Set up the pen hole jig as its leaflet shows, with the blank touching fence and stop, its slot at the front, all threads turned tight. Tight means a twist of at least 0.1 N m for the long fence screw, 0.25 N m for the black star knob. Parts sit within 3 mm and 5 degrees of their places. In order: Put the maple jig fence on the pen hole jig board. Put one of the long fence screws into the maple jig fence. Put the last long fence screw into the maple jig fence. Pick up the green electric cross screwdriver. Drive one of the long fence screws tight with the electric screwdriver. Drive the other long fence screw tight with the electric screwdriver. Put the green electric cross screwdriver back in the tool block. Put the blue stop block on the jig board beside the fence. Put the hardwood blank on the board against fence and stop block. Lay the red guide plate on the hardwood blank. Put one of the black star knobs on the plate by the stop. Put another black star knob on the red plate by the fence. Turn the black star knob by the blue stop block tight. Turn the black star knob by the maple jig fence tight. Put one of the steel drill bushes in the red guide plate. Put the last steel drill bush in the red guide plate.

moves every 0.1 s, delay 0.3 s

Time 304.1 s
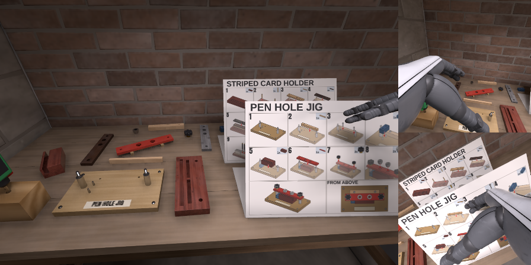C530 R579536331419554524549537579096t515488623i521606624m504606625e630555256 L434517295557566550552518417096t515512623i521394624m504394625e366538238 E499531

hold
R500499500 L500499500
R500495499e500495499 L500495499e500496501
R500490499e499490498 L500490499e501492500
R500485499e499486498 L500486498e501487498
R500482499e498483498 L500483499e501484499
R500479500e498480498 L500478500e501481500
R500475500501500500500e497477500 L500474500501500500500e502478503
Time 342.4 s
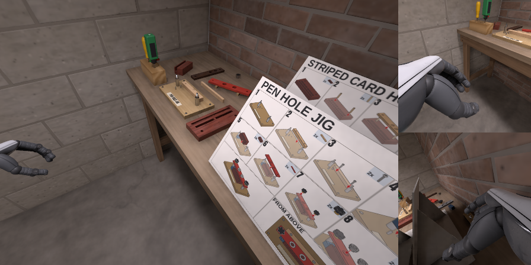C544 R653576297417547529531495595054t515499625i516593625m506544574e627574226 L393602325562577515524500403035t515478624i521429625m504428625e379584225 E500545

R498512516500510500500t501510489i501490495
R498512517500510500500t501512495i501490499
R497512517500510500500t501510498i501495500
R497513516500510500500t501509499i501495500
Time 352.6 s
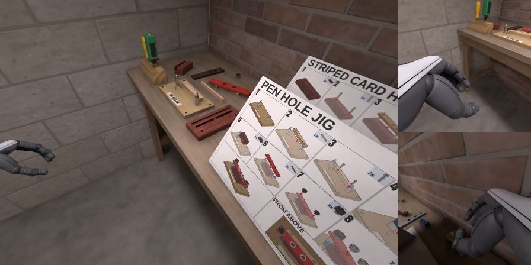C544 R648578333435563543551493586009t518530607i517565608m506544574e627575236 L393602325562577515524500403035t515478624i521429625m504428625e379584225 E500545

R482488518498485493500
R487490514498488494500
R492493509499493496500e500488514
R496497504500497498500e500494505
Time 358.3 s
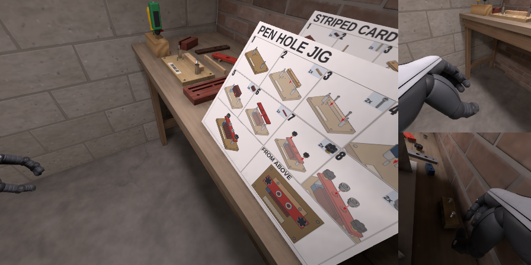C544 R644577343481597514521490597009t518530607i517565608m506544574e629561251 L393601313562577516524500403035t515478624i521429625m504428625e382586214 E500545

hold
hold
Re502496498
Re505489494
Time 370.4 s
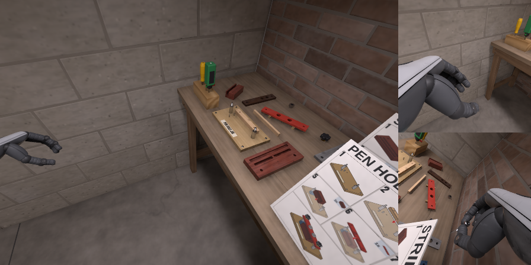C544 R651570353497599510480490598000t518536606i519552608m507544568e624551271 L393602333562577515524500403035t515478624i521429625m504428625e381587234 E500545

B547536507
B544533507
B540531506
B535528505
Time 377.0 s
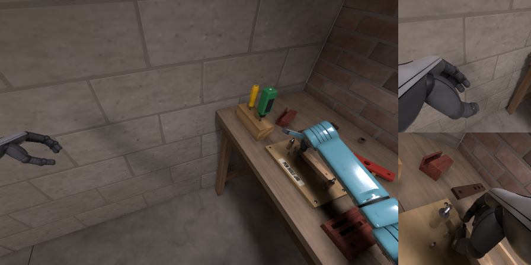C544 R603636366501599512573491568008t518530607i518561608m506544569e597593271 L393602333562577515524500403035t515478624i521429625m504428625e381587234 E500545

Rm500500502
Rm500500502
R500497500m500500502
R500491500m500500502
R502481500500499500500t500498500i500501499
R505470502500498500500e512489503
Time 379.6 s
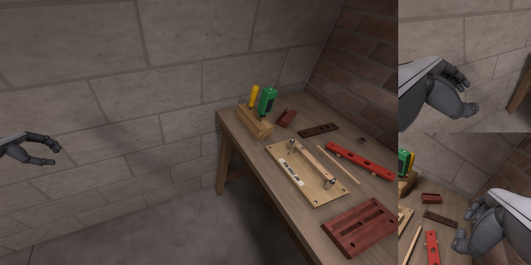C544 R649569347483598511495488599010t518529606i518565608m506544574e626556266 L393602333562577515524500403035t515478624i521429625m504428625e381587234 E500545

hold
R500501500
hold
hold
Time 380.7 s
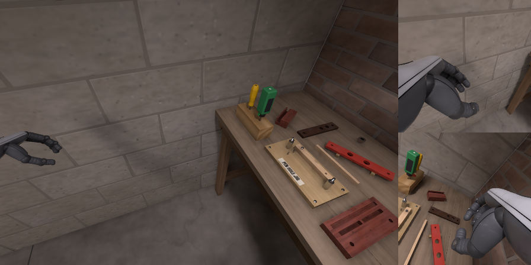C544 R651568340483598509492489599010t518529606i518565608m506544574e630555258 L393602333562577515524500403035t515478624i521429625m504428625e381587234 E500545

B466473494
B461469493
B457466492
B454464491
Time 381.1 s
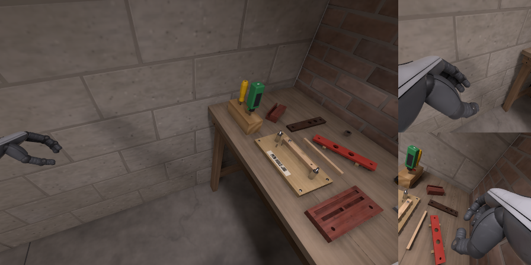C544 R651568340483598509492489599010t518529606i518565608m506544574e631555256 L393602333562577515524500403035t515478624i521429625m504428625e383587232 E500545

B451461490
B449459490
B447458490
B446457489
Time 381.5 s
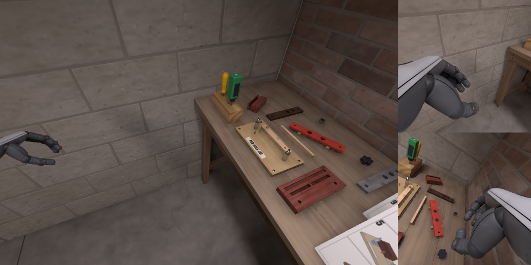C544 R651568340483598509492489599010t518529606i518565608m506544574e629555259 L393602333562577515524500403035t515478624i521429625m504428625e381587234 E500545

B445457489
B445457490
B446457490
B448458490
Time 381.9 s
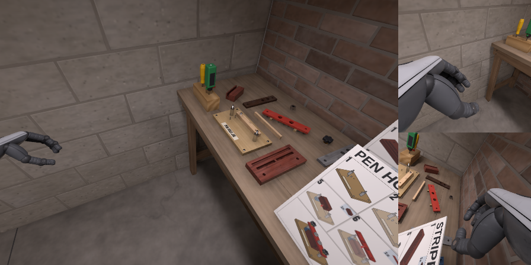C544 R651568340483598509492489599010t518529606i518565608m506544574e629555259 L393602333562577515524500403035t515478624i521429625m504428625e381587234 E500545

B450460490
B452463491
B456466491
B460468492
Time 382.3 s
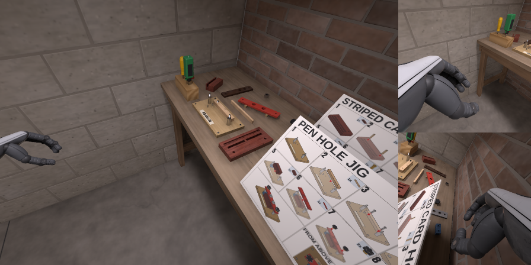C544 R651568340483598509492489599010t518529606i518565608m506544574e629555259 L393602333562577515524500403035t515478624i521429625m504428625e381587234 E500545

B464471493
B469476494
B475480495
B480484496
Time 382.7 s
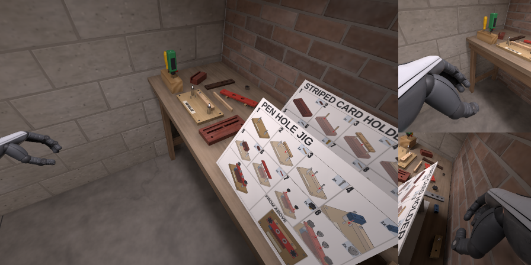C544 R651568340483598509492489599010t518529606i518565608m506544574e629556259 L393602333562577516524500403035t515478624i521429625m504428625e381587235 E500545

B486489498
B492493499
hold
hold
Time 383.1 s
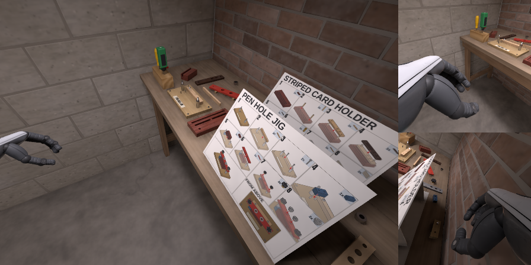C544 R651568340483598509492489599010t518529606i518565608m506544574e629556259 L393602333562577516524500403035t515478624i521429625m504428625e381587234 E500545

hold
R500502500 L500502500
R500506500e500507501 L500506500e500506500
R500512500e500513502 L500511500e500511500
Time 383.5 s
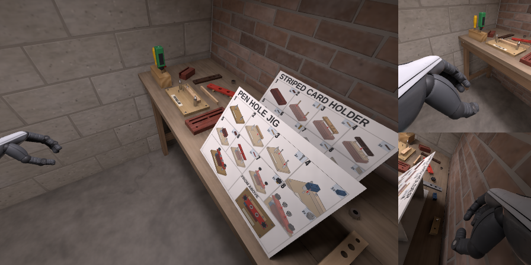C544 R651568340483598509492489599010t518529606i518565608m506544574e629555259 L393602333562577515524500403035t515478624i521429625m504428625e381587234 E500545

R500517501e500519502 L500517500e500517500
R500520501e501522501 L500521500e500520500
R500525500e501525501 L500525500e501523500
R500526500e501525500 L500525501e501523500
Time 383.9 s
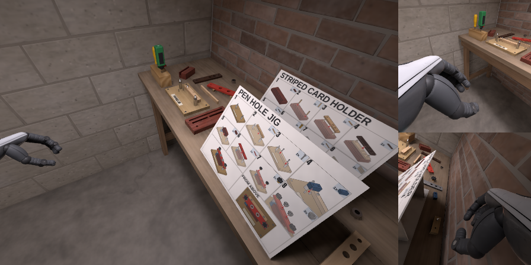C544 R651568339483598509492489599010t518529606i518565608m506544574e629557258 L393603333562577515524500403035t515478624i521429625m504428625e381588233 E500545

R500525500e501524500 L500525500e501522500
R500521500e501522501 L500522500499500500500e500521501
R500520500e501521501 L500520500e500520501
R500520500499500500500e501520501 L500519500e500520501
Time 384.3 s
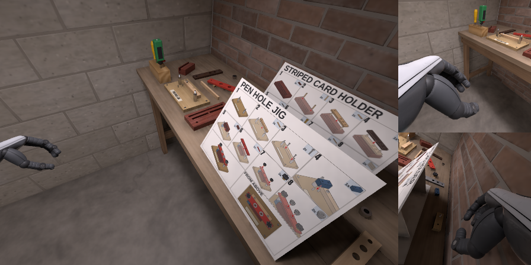C544 R651570337483598509492489599010t518529606i518565608m506544574e630558256 L393604330562577515524500403035t515478624i521429625m504428625e381587231 E500545

R500521500e501521501 L500521500e500521500
R500520500e501522502 L500520500e500521500
R500520500e501522501 L500520500e500521500
R500520500e501522501 L500521500e500521500
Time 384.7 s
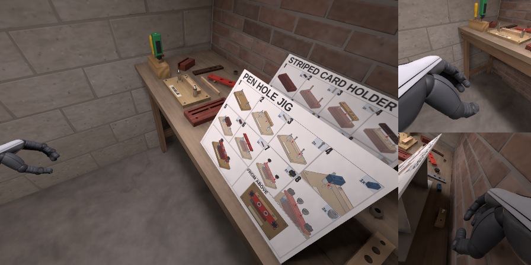C544 R651570334483598509492490599010t518529606i518565608m506544574e630558253 L393604327562577515524499403035t515478624i521429625m504428625e382587228 E500545

R500521500e501523501 L500521500e500521501
R500521500e501523501 L500521500e501522501
R500521500e501523501 L500521500e501522501
R500522500e501524502 L500522500e501522500
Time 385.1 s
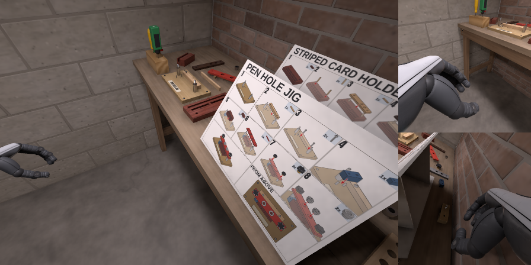C544 R651570331483598509492490599010t518529606i518565608m506544574e631559250 L393604324562577515524499403035t515478624i521429625m504428625e382587225 E500545

R500521500e501524502 L500521500e501522501
R500521500e501524503 L500520500e501522501
R500520500e500524503 L500520500e501521501
R500520500e500524503 L500520500e501521500
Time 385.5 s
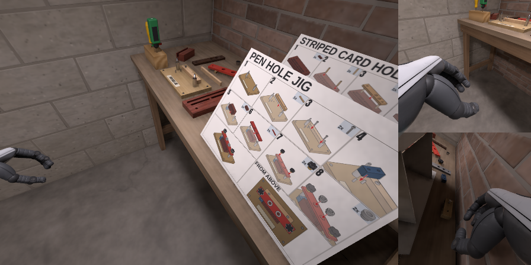C544 R651570327483598509493490599010t518529606i518565608m506544574e631560247 L393604320562577515524499403035t515478624i521429625m504428625e382587221 E500545

R500521500e500525503 L500521500e501521500
R500521500e500526503 L500521500e502522500
R500519499e500525503 L500518500e502522501
R500514499e501522504 L500514500e501520501
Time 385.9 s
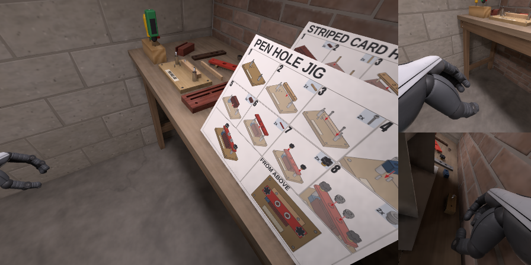C544 R651569323483598509493490599010t518529606i518565608m506544574e631561243 L393603316562577515524499403035t515478624i521429625m504428625e383587217 E500545

R500508499501500500500e501515503 L500509500501500500500e500514501
Re500507501
R500500499 L500500499
hold
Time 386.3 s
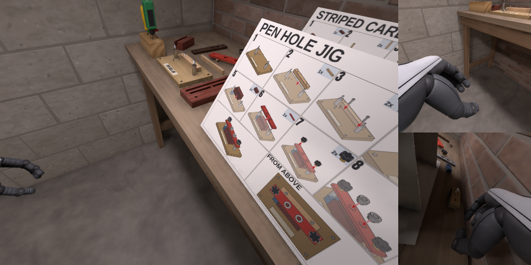C544 R651568318483598509493490599010t518529606i518565608m506544574e631562240 L393602311562577515524499403035t515478624i521429625m504428625e383587213 E500545

hold
hold
hold
R499501504
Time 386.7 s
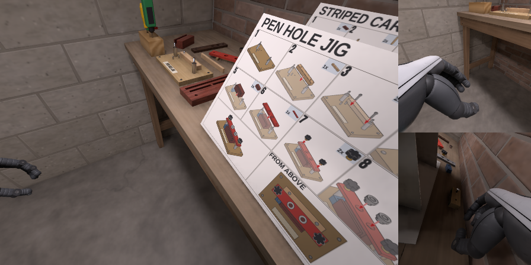C544 R651566317483598510493489599010t518529606i518565608m506544574e631562240 L393600310562577516524500403035t515478624i521429625m504428625e383587212 E500545

R497502509500501500500
R494503515500502501500
R493504521500503501500
R492505524500503501500
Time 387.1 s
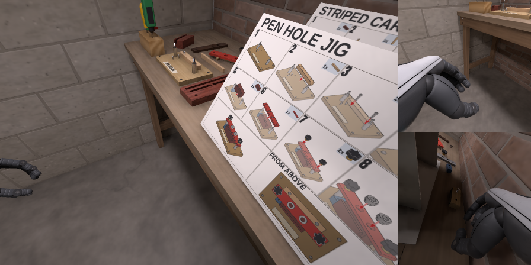C544 R650567317483598510493489599010t518529606i518565608m506544574e631562240 L393601310562577516524500403035t515478624i521429625m504428625e383587212 E500545

R491505525500503500500
R491505526500503500500
R492505526500503501500
R492506526500503501500
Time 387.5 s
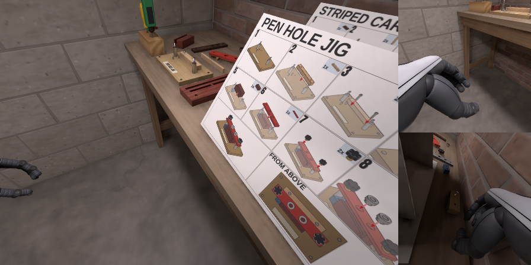C544 R648568325482598510496490599010t518529606i518565608m506544574e631560243 L393601310562577516524500403035t515478624i521429625m504428625e383587212 E500545

R492506525500503501500
R491505525500503501500
R491504524501503501500
R494503518501502500500
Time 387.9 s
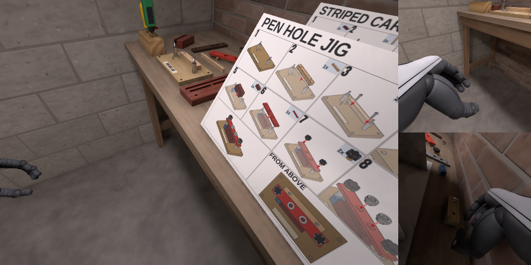C544 R644570336482598510501490600010t518529606i518565608m506544574e629559251 L393601310562577516524500403035t515478624i521429625m504428625e383586212 E500545

R496502512
R498501506500501500500
hold
hold
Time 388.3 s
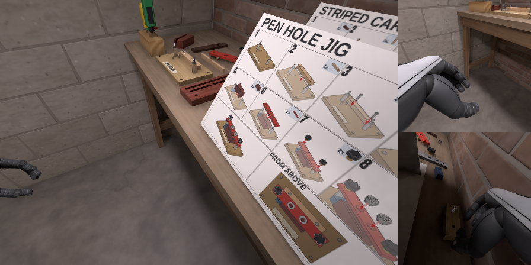C544 R641572345481598510504490599010t518529606i518565608m506544574e626560258 L393601310562577516524500403035t515478624i521429625m504428625e383586212 E500545

hold
hold
hold
R501501499
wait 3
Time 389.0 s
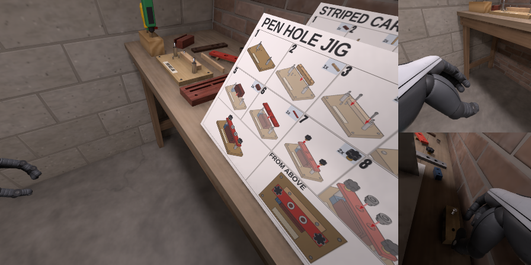C544 R640572347481598511505490599010t518529606i518565608m506544574e626560259 L393601310562577516524500403035t515478624i521429625m504428625e383587212 E500545

R498501504
R497502508
R494504514
R492506518
R491507521
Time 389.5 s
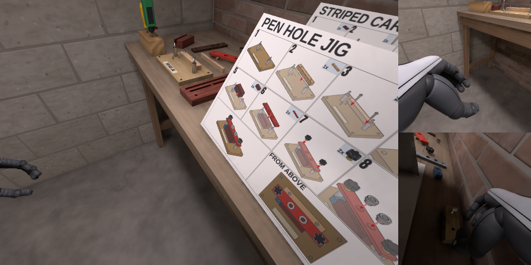C544 R640573348481598511505490599010t518529606i518565608m506544574e625560261 L393601310562577516524500403035t515478624i521429625m504428625e383587212 E500545

R492508521501500499500
R493510518
R495511514
R496512509
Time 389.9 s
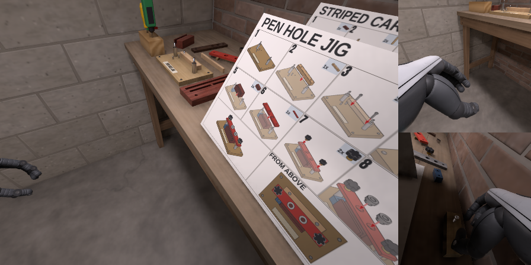C544 R637575354481598510505490599010t518529606i518565608m506544574e622560266 L393601310562577516524500403035t515478624i521429625m504428625e383587212 E500545

R498512504t500503500i500497500
R500510501t500505500i500495500
R501506500i500495500
R500503500i501495500
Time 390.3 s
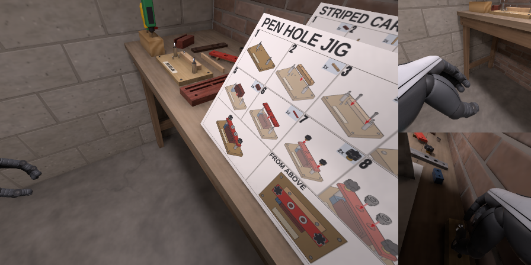C544 R635579360481598511505489599010t518529606i518565608m506544574e619561270 L393601310562577516524500403035t515478624i521429625m504428625e383586212 E500545

Ri501495500
Rt500501500i501495500
Rt500502500i500495500
Rt500499500i500499499
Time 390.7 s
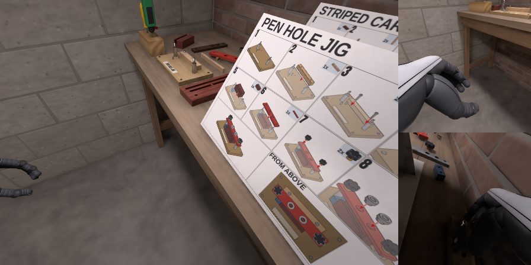C544 R635582361481598511505489599003t518534606i518560608m506544574e619562269 L393601310562577516524500403035t515478624i521429625m504428625e383587212 E500545

Rt500502499i500497498m500500499
Rt500503498i500496498m500500497
Rt500504500i500496500m500500501
Rt500499501i500501501
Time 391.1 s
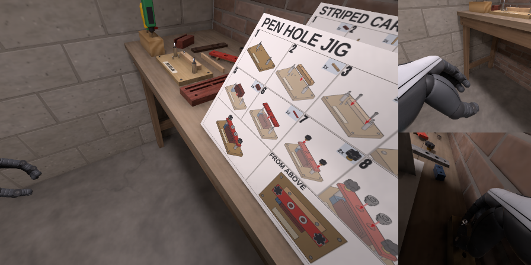C544 R635582361482598511505489599000t518535606i519555608m506544574e619562269 L393601310562577516524500403035t515478624i521429625m504428625e383587212 E500545

Rt500501499i500499499m500500501
Rt501502498i501498498m500500497
Rt501504498i501497498
Rt500503499m500500497
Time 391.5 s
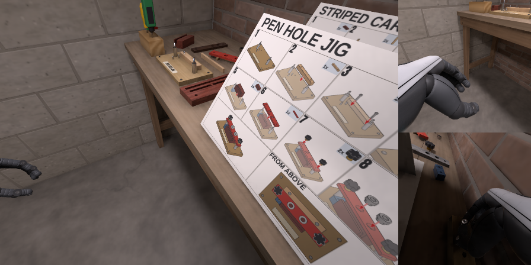C544 R635582361482598511505489599000t518536606i519553608m506543574e619562269 L393601310562577516524500403035t515478624i521429625m504428625e383587212 E500545

Rm500500497
Rm500500497
Rm500500497
Rm500500497
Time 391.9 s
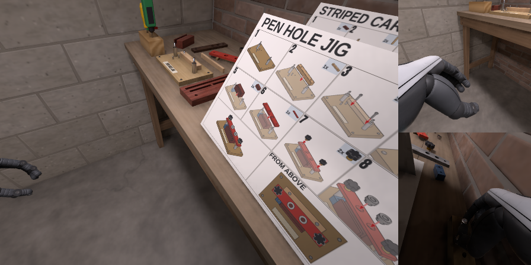C544 R635582361482598511505489599000t518537605i520553607m506543571e619562269 L393601310562577516524500403035t515478624i521429625m504428625e383587212 E500545

hold
Rm500501498
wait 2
R500499500
R500498500
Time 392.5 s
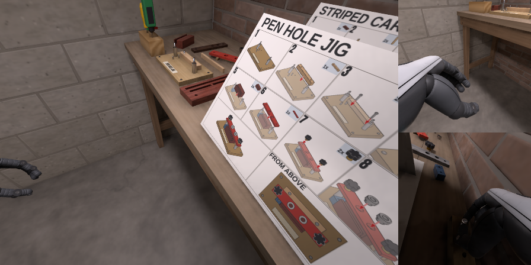C544 R635582361482598511505489599000t518537605i520553607m506545565e619562269 L393601310562577516524500403035t515478624i521429625m504428625e383587212 E500545

R500496500
R499494500
R499494500
hold
R500499500
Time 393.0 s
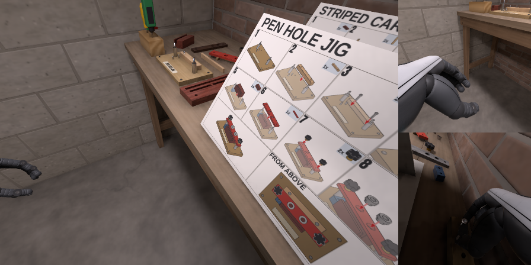C544 R635581361481598511505489599000t517537605i520553607m506545565e619562270 L393601310562577516524500403035t515478624i521429625m504428625e383587212 E500545

hold
hold
R500497500 L500491500500501501500
R500495499 L501480501499503503500
R500492496500500501500 L501464501498505507500
